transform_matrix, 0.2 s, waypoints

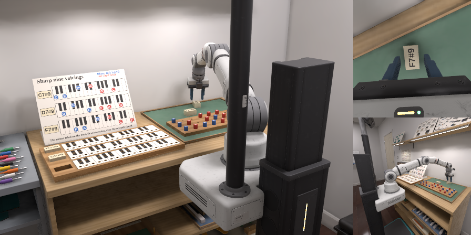R 812 -277 63, 25 -9 -96, -34 -94 0, 50. Base. Camera -757 701 586, 83 -45 -33, -48 -88 -2
matrix: 0.907 -0.338 0.250 0.812 -0.327 -0.941 -0.088 -0.277 0.265 -0.002 -0.964 0.063; gripper: 0.050
base: 0.000 0.000 0.000

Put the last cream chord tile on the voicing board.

matrix: 0.905 -0.340 0.256 0.813 -0.328 -0.940 -0.090 -0.274 0.271 -0.002 -0.963 0.052
base: 0.000 0.000 -0.001
